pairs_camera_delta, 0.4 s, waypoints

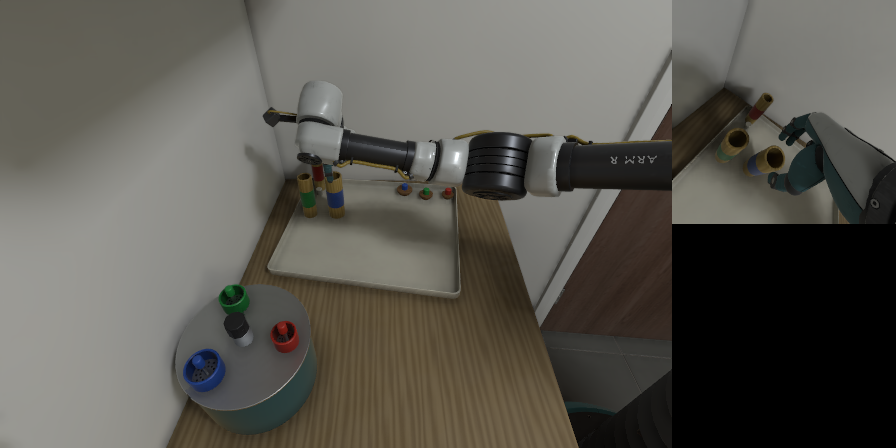R -8 -131 792, 9 74 67, 17 -67 72, 51, tips 15 14 125, 24 80 125, 6 80 125, -10 40 66, -21 39 60. Base. Camera 1325, -9 -74 -67

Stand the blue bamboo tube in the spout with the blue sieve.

position x=+0 y=+9 z=+10 rotation rx=-0.1 ry=+0.0 rz=-0.4 grip=-1 thumb thumb_x=+0 thumb_y=+0 thumb_z=+0 index index_x=+0 index_y=+0 index_z=+0 middle middle_x=+0 middle_y=+0 middle_z=+0 ring ring_x=+0 ring_y=+0 ring_z=-1 little little_x=+0 little_y=+0 little_z=+0 | base forward=+0 left=+0 turn_left=+0.0
